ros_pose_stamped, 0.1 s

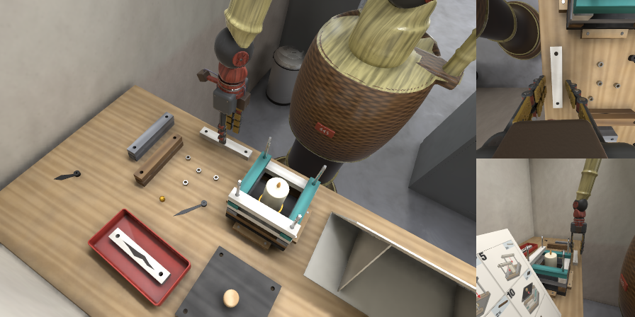R 396 -219 65, 0 1 -100, 99 14 0, 44. Base. Camera 813 65 695, -48 -27 -83, -60 80 8
pose: {position: {x: 0.3956, y: -0.2192, z: 0.0647}, orientation: {x: -0.656, y: -0.754, z: -0.002, w: 0.003}}
gripper: {position: 0.0443}
base: {forward: 0.0000, left: 0.0000, turn_left: 0.000}

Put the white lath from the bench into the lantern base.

pose: {position: {x: 0.3954, y: -0.2192, z: 0.0600}, orientation: {x: -0.657, y: -0.754, z: -0.001, w: 0.004}}
